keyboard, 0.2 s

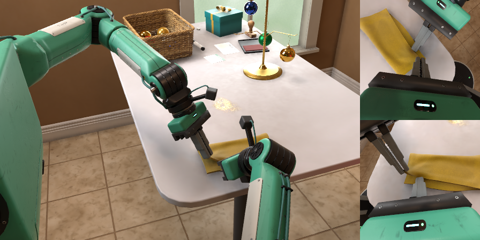R 77 604 699, -39 62 68, 87 1 49, 0. L 30 572 711, 40 88 -27, -55 0 -84, 3. Camera 1373, -4 55 83, 100 7 0

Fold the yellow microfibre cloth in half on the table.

R> a1 w3 L> z3
